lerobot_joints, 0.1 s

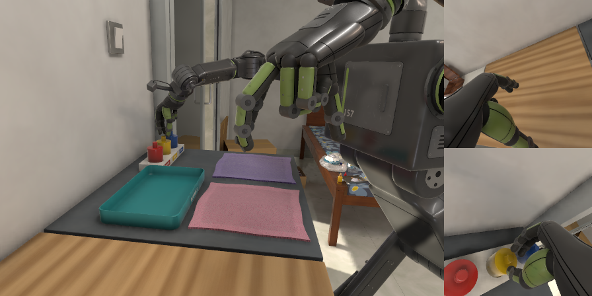R joints 101 71 -107 99 -127 88 -79, 486 -496 104, 3 -3 -100, 34 -94 4, 23, tips 15 28 124, 24 66 125, 6 66 125, -10 40 59, -21 40 53. L joints 86 63 -52 125 76 -101 55, 422 253 268, 0 0 -100, -100 0 0, 96, tips 15 12 123, 24 -105 124, 6 -106 125, -10 -40 66, -21 -39 60. Torso joints 395. Base. Camera 596 548 346, -28 -92 -28, -96 29 2
{"right_j1.pos": 100.8, "right_j2.pos": 70.8, "right_j3.pos": -106.8, "right_j4.pos": 98.8, "right_j5.pos": -126.6, "right_j6.pos": 88.4, "right_j7.pos": -79.0, "right_grip.pos": 24, "right_thumb_x.pos": 14.6, "right_thumb_y.pos": 28.0, "right_thumb_z.pos": 124.3, "right_index_x.pos": 24.1, "right_index_y.pos": 66.2, "right_index_z.pos": 125.4, "right_middle_x.pos": 5.9, "right_middle_y.pos": 66.1, "right_middle_z.pos": 125.1, "right_ring_x.pos": -9.9, "right_ring_y.pos": 40.5, "right_ring_z.pos": 59.0, "right_little_x.pos": -21.4, "right_little_y.pos": 39.6, "right_little_z.pos": 53.1, "left_j1.pos": 86.3, "left_j2.pos": 62.6, "left_j3.pos": -51.7, "left_j4.pos": 124.9, "left_j5.pos": 76.1, "left_j6.pos": -100.6, "left_j7.pos": 55.0, "left_grip.pos": 100, "left_thumb_x.pos": 15.1, "left_thumb_y.pos": 12.3, "left_thumb_z.pos": 123.0, "left_index_x.pos": 23.9, "left_index_y.pos": -105.4, "left_index_z.pos": 124.4, "left_middle_x.pos": 5.9, "left_middle_y.pos": -106.2, "left_middle_z.pos": 125.3, "left_ring_x.pos": -9.8, "left_ring_y.pos": -40.2, "left_ring_z.pos": 65.8, "left_little_x.pos": -21.4, "left_little_y.pos": -38.8, "left_little_z.pos": 60.0, "t1.pos": 395.5, "forward.pos": 0.0, "left.pos": 0.0, "turn_left.pos": 0.0}

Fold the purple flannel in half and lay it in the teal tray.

{"right_j1.pos": 101.6, "right_j2.pos": 71.8, "right_j3.pos": -106.4, "right_j4.pos": 100.9, "right_j5.pos": -126.4, "right_j6.pos": 90.0, "right_j7.pos": -78.9, "right_grip.pos": 39, "right_thumb_x.pos": 14.6, "right_thumb_y.pos": 23.0, "right_thumb_z.pos": 124.3, "right_index_x.pos": 24.1, "right_index_y.pos": 70.2, "right_index_z.pos": 125.4, "right_middle_x.pos": 5.9, "right_middle_y.pos": 70.1, "right_middle_z.pos": 125.1, "right_ring_x.pos": -10.0, "right_ring_y.pos": 40.4, "right_ring_z.pos": 62.7, "right_little_x.pos": -21.7, "right_little_y.pos": 39.3, "right_little_z.pos": 56.0, "left_j1.pos": 86.3, "left_j2.pos": 62.6, "left_j3.pos": -51.7, "left_j4.pos": 124.9, "left_j5.pos": 76.1, "left_j6.pos": -100.6, "left_j7.pos": 55.0, "left_grip.pos": 100, "left_thumb_x.pos": 15.0, "left_thumb_y.pos": 12.0, "left_thumb_z.pos": 123.1, "left_index_x.pos": 23.5, "left_index_y.pos": -105.5, "left_index_z.pos": 124.3, "left_middle_x.pos": 5.5, "left_middle_y.pos": -106.2, "left_middle_z.pos": 125.3, "left_ring_x.pos": -9.8, "left_ring_y.pos": -40.5, "left_ring_z.pos": 65.8, "left_little_x.pos": -21.3, "left_little_y.pos": -39.2, "left_little_z.pos": 60.0, "t1.pos": 395.5, "forward.pos": 0.0, "left.pos": 0.0, "turn_left.pos": 0.0}
